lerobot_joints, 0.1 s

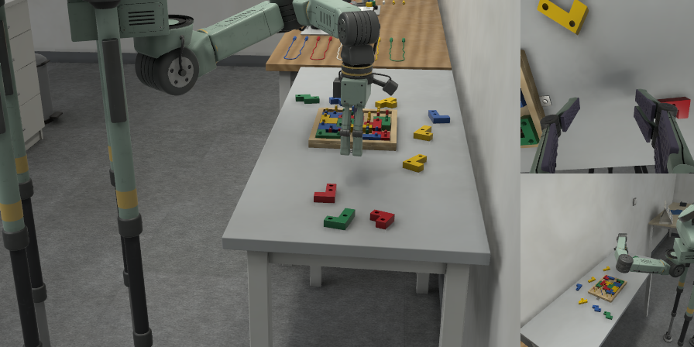R joints -27 104 82 115 74 92 -61, 591 -231 74, 0 1 -100, -48 -88 -1, 79. Torso joints 571. Base. Camera 44 -1704 662, 21 90 -39, 97 -23 -2
{"j1.pos": -26.8, "j2.pos": 103.7, "j3.pos": 81.6, "j4.pos": 114.7, "j5.pos": 73.9, "j6.pos": 92.2, "j7.pos": -60.6, "grip.pos": 66, "t1.pos": 571.0, "forward.pos": 0.0, "left.pos": 0.0, "turn_left.pos": 0.0}

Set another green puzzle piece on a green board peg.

{"j1.pos": -18.2, "j2.pos": 104.5, "j3.pos": 82.8, "j4.pos": 112.5, "j5.pos": 73.5, "j6.pos": 91.0, "j7.pos": -64.7, "grip.pos": 66, "t1.pos": 571.0, "forward.pos": -0.1, "left.pos": 0.1, "turn_left.pos": 0.0}
